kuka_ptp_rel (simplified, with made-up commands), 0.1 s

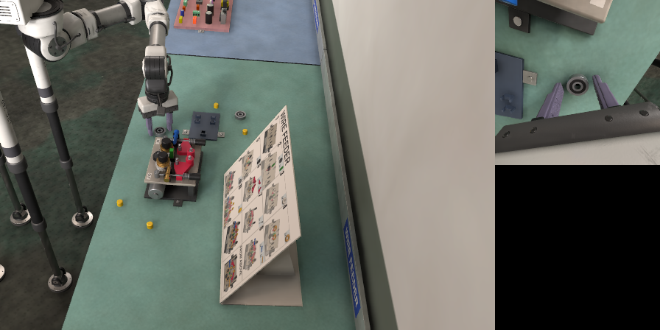R joints -51 91 92 134 90 87 -23, 575 -95 20, 0 -1 -100, -87 -50 0, 51. Torso joints 569. Base. Camera 832 -1269 1016, 2 72 -69, 100 4 7

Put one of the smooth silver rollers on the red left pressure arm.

PTP_REL {A1 0.04, A2 -0.08, A3 0.20, A4 -0.10, A5 0.19, A6 -0.10, A7 0.06}
